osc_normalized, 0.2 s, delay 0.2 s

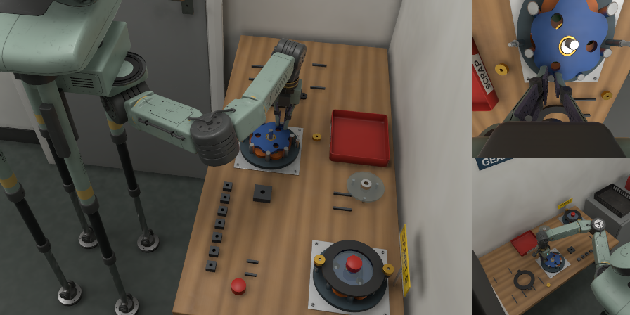R 643 127 64, -2 -1 -100, -100 1 2, 11. Base. Camera 666 -957 1140, -10 65 -76, 99 15 0

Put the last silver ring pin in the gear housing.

[-0.001, 0.000, -0.002, 0.000, 0.000, 0.000, 0.58, 0.000, 0.000, 0.000]
